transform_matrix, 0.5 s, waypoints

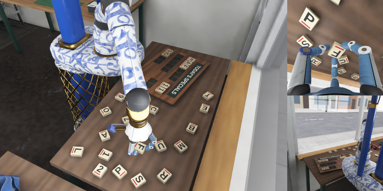R 442 -421 60, 0 0 -100, 6 100 0, 40, tips 0 -24 145, 27 13 146, -27 13 146. Base. Camera 658 -837 777, -31 65 -69, 90 43 0
matrix: -0.998 0.055 0.004 0.442 0.055 0.998 0.000 -0.421 -0.004 0.000 -1.000 0.060; gripper: 0.040; thumb: 0.000 -0.024 0.145; index: 0.027 0.013 0.146; middle: -0.027 0.013 0.146
base: 0.000 0.000 0.000

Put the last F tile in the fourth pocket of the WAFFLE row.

matrix: -0.994 0.108 0.027 0.433 0.107 0.994 -0.031 -0.223 -0.030 -0.028 -0.999 0.078; gripper: 0.025; index: 0.020 0.011 0.144; middle: -0.021 0.013 0.144
